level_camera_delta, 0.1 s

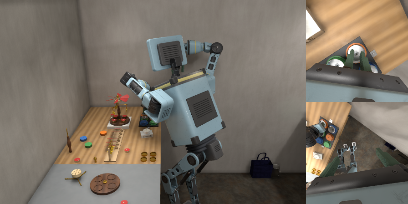R 197 591 2110, 0 100 0, 74 0 68, 110. L -96 931 2055, -25 93 26, 73 0 68, 18. Base. Camera 1779, -1 38 93, 100 3 0

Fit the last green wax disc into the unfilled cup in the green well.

R500500500 L500493500500500500500 B500500500
